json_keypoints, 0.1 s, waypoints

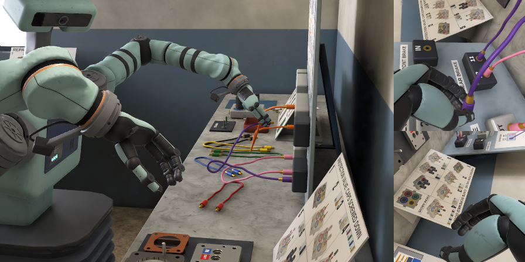R 475 -461 387, 58 -21 -79, 34 94 0, 27, tips 13 20 105, 18 59 106, 4 59 106. L 558 394 247, 56 23 -79, -39 92 -1, 8, tips 12 -29 104, 18 -50 106, 4 -48 106. Base. Camera 653 -1130 659, -18 94 -28, 98 19 -2
{"right": {"points": [405.6, -435.8, 482.0, 467.1, -482.9, 387.4, 482.8, -438.6, 387.3], "thumb": [13.0, 19.6, 104.6], "index": [17.6, 58.9, 105.7], "middle": [3.8, 59.4, 105.6]}, "left": {"points": [490.9, 365.4, 342.3, 553.0, 406.3, 247.2, 564.0, 380.7, 247.4], "thumb": [11.6, -28.6, 104.4], "index": [18.3, -50.0, 105.6], "middle": [3.8, -48.2, 105.7]}, "base": [0.0, 0.0, 0.000]}

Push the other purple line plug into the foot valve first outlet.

{"right": {"points": [405.8, -436.3, 481.7, 467.2, -483.7, 387.1, 483.1, -439.0, 387.0], "thumb": [13.1, 19.6, 105.0], "index": [17.5, 59.7, 105.6]}, "left": {"points": [503.3, 367.9, 355.0, 573.0, 395.9, 260.8, 578.1, 376.4, 261.0], "thumb": [13.9, -48.0, 96.6], "index": [17.2, -37.4, 100.9], "middle": [3.7, -41.9, 102.8]}, "base": [0.0, -0.6, 0.000]}
